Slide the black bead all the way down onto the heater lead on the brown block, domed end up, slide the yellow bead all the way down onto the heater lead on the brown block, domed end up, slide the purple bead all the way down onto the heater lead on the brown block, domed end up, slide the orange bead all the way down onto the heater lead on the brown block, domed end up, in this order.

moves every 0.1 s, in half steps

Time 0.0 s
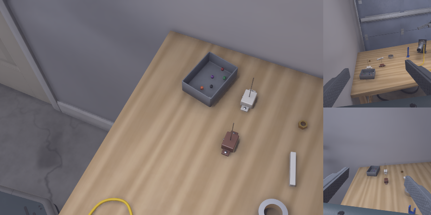C558 R486637272534522592588526461128e403682197 L410627435584521449449498414128e323692462

R498498500 L496498500
R501498510
R510500523496502502500
R525502550492504503500
R543504579487506507500
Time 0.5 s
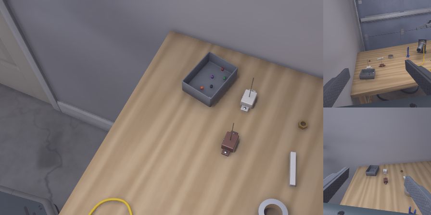C558 R488638277534524591588526460128e405680196 L410627435584521449449498414128e323691463

R555508604485508509500 L498500502
R560510618483510511500
R558512620483510511500
R552512614483510511500
R547512603485510509500
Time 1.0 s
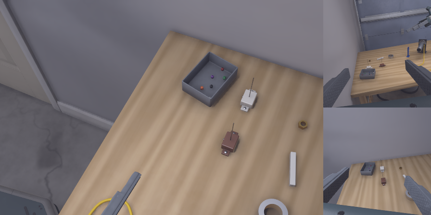C558 R500640299537537585583528452128e419661193 L410627435584521450449498414128e323691462

R536512585487510507500
R529510568490510505500
R522510554492508503500
R521508548492508503500e550482532
R521510550492506503500e560536558
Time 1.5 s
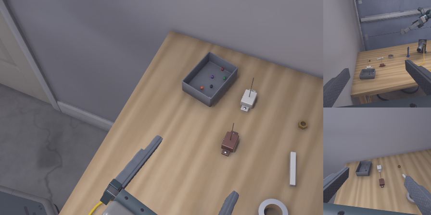C558 R506643312540545580579527445128e430642194 L410627435584521450449498414128e323691463

R525514568490508505500e580570592
R530516586487510507500e594574617
R535520605483512509500
R536524619481514509500
R533528627479516509500
